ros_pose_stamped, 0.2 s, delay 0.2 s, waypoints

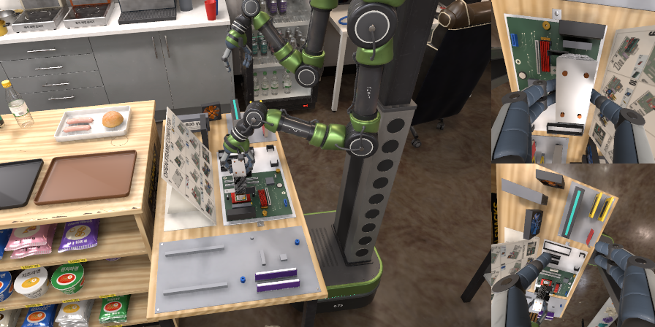R 392 -316 345, 0 0 -100, -91 -41 0, 65, tips 0 -42 145, 12 40 146, -12 40 146. L 440 122 159, -1 0 -100, 100 1 -1, 38, tips 0 27 144, 12 -27 146, -12 -27 146. Base. Camera 492 1144 1068, -6 -75 -65, -99 11 -4
right_pose: {position: {x: 0.3917, y: -0.3165, z: 0.3446}, orientation: {x: -0.839, y: 0.544, z: 0.000, w: 0.000}}
right_gripper: {position: 0.0652}
right_thumb: {thumb_x: 0.0000, thumb_y: -0.0419, thumb_z: 0.1454}
right_index: {index_x: 0.0115, index_y: 0.0404, index_z: 0.1465}
right_middle: {middle_x: -0.0115, middle_y: 0.0404, middle_z: 0.1465}
left_pose: {position: {x: 0.4404, y: 0.1224, z: 0.1592}, orientation: {x: -0.702, y: -0.712, z: 0.005, w: 0.005}}
left_gripper: {position: 0.0376}
left_thumb: {thumb_x: 0.0000, thumb_y: 0.0275, thumb_z: 0.1444}
left_index: {index_x: 0.0115, index_y: -0.0272, index_z: 0.1461}
left_middle: {middle_x: -0.0115, middle_y: -0.0273, middle_z: 0.1460}
base: {forward: 0.0000, left: 0.0000, turn_left: 0.000}

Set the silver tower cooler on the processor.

right_pose: {position: {x: 0.3915, y: -0.3169, z: 0.3445}, orientation: {x: -0.841, y: 0.541, z: -0.001, w: -0.005}}
right_gripper: {position: 0.0654}
right_thumb: {thumb_x: 0.0000, thumb_y: -0.0424, thumb_z: 0.1451}
right_index: {index_x: 0.0115, index_y: 0.0407, index_z: 0.1465}
right_middle: {middle_x: -0.0115, middle_y: 0.0407, middle_z: 0.1465}
left_pose: {position: {x: 0.4399, y: 0.1232, z: 0.1573}, orientation: {x: -0.702, y: -0.712, z: 0.007, w: 0.005}}
left_gripper: {position: 0.0226}
left_thumb: {thumb_x: 0.0000, thumb_y: 0.0009, thumb_z: 0.1351}
left_index: {index_x: 0.0115, index_y: -0.0042, index_z: 0.1381}
left_middle: {middle_x: -0.0115, middle_y: -0.0043, middle_z: 0.1380}
base: {forward: -0.0001, left: -0.0002, turn_left: 0.000}
